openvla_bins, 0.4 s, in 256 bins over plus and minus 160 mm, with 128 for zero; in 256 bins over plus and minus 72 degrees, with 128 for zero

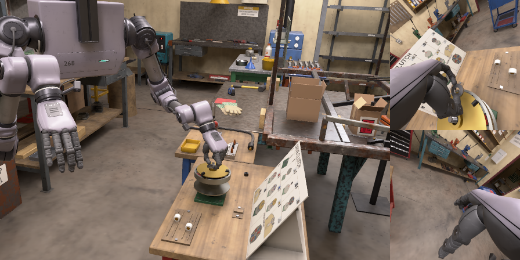R -314 64 851, -4 93 36, 58 32 -75, 96, tips 15 -12 123, 26 105 124, 5 106 125, -16 106 122, -40 102 103. L 68 143 1332, -4 93 36, -60 -31 74, 14, tips 16 -26 109, 22 -64 110, 5 -45 63, -12 -43 56, -28 -40 50. Base. Camera 778, 4 -93 -36

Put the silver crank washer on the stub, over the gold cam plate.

128 128 128 128 128 128 255 128 128 128 128 128 128 128 128 128 128 128 128 128 128 128 133 112 161 129 115 123 0 128 128 128 128 128 128 128 128 128 128 128 128 128 128 128 128 128 128
